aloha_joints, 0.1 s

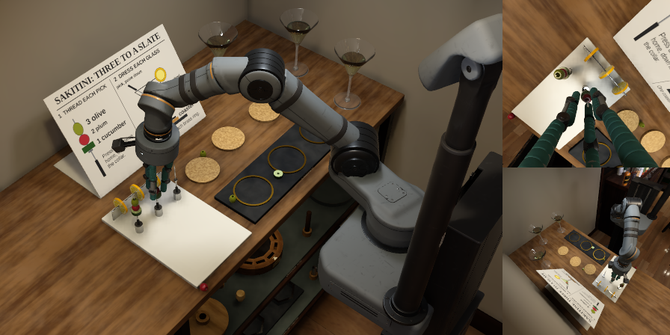R joints 16 -50 40 80 -18 62 108, 604 213 112, 11 5 -99, 99 0 11, 26. Torso joints 817. Camera -268 945 1369, 42 -54 -73, -78 -62 1
[0.277, -0.866, 0.704, 1.388, -0.316, 1.083, 1.877, 0.21, 0.817]

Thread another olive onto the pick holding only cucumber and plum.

[0.278, -0.867, 0.704, 1.390, -0.316, 1.082, 1.879, 0.26, 0.817]
